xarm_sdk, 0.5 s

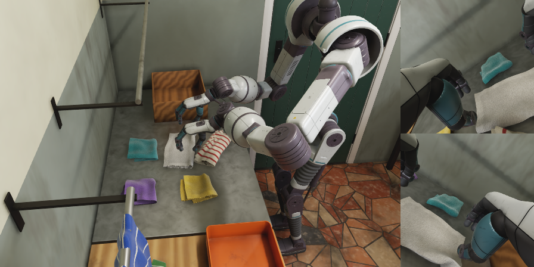R 602 -83 906, 31 0 -95, 95 -2 31, 45, tips 22 25 153, 30 91 155, 6 90 155. L 610 121 908, 31 2 -95, -95 -1 -31, 45, tips 21 -25 153, 30 -91 154, 6 -90 154. Base. Camera 666 1351 1913, -7 -79 -60, -100 10 -1
right.set_servo_cartesian([601.8, -82.8, 906.2, 162.1, -0.1, 88.9])
right.set_gripper_position(318)
right.move_thumb(21.7, 25.5, 153.1)
right.move_index(29.6, 90.6, 154.8)
right.move_middle(5.7, 90.3, 154.6)
left.set_servo_cartesian([609.9, 121.0, 908.1, -162.2, 0.8, -89.3])
left.set_gripper_position(321)
left.move_thumb(21.5, -25.1, 152.8)
left.move_index(29.7, -90.5, 154.0)
left.move_middle(5.8, -90.2, 154.2)
base.move(0.0, 0.0, 0.0)

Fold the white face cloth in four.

right.set_servo_cartesian([637.0, -92.6, 894.9, 170.2, 0.1, 84.5])
right.set_gripper_position(320)
right.move_thumb(21.5, 25.5, 153.0)
right.move_index(29.5, 90.6, 155.2)
right.move_middle(5.8, 89.9, 154.4)
left.set_servo_cartesian([662.2, 114.1, 897.4, -170.4, 0.5, -91.6])
left.set_gripper_position(322)
left.move_thumb(21.6, -25.2, 152.8)
left.move_index(29.7, -91.6, 153.8)
left.move_middle(5.8, -90.3, 154.1)
base.move(0.2, 0.0, 0.0)
